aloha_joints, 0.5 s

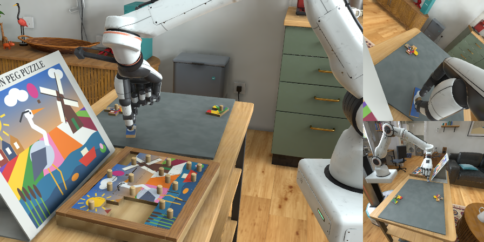R joints 7 28 89 -63 85 85, 633 -201 836, 0 2 -100, -21 -98 -1, 1, tips 21 51 176, 22 84 177, 9 62 98, -14 59 87, -30 57 79. Torso joints 364. Base. Camera 555 983 1301, -5 -93 -37, -100 4 3
[0.121, 0.484, 1.552, -1.098, 1.488, 1.489, 0.01, 0.021, 0.051, 0.176, 0.022, 0.084, 0.177, 0.009, 0.062, 0.098, -0.014, 0.059, 0.087, -0.030, 0.057, 0.079, 0.364, 0.000, 0.000, 0.000]

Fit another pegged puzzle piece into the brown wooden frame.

[0.352, 0.522, 1.513, -1.031, 1.075, 1.213, 0.01, 0.021, 0.053, 0.176, 0.022, 0.083, 0.177, 0.009, 0.062, 0.104, -0.014, 0.057, 0.092, -0.030, 0.055, 0.084, 0.364, 0.000, 0.000, 0.000]
